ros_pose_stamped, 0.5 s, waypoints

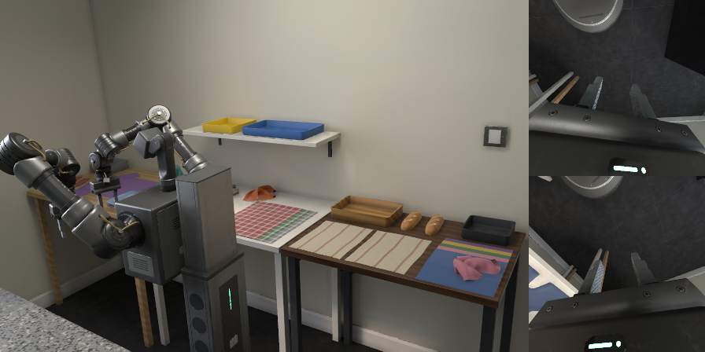R 490 -80 982, 0 0 -100, 34 94 0, 50. L 400 170 982, 0 0 -100, 34 94 0, 50. Base. Camera -1095 1156 1645, 52 -80 -29, -85 -53 -6
right_pose: {position: {x: 0.4900, y: -0.0799, z: 0.9819}, orientation: {x: -0.171, y: -0.985, z: 0.001, w: 0.001}}
right_gripper: {position: 0.0500}
left_pose: {position: {x: 0.3998, y: 0.1697, z: 0.9823}, orientation: {x: 0.174, y: 0.985, z: 0.000, w: 0.001}}
left_gripper: {position: 0.0500}
base: {forward: 0.0000, left: 0.0000, turn_left: 0.000}

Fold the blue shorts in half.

right_pose: {position: {x: 0.4900, y: -0.0798, z: 0.9819}, orientation: {x: -0.171, y: -0.985, z: 0.001, w: 0.001}}
left_pose: {position: {x: 0.3997, y: 0.1698, z: 0.9823}, orientation: {x: 0.174, y: 0.985, z: 0.000, w: 0.001}}
base: {forward: 0.1311, left: 0.0001, turn_left: 0.001}
